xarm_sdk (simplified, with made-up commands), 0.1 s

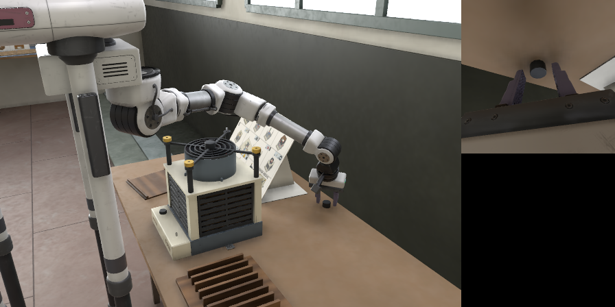R 839 -32 25, 23 21 -95, -67 74 1, 45. Base. Camera 37 -982 725, 39 83 -40, 90 -43 -2
arm.set_servo_cartesian([839.3, -31.5, 25.2, 179.6, 18.1, -138.1])
arm.set_gripper_position(351)
base.move(0.0, 0.0, 0.0)

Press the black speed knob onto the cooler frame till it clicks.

arm.set_servo_cartesian([839.3, -31.5, 17.2, 179.7, 18.1, -138.0])
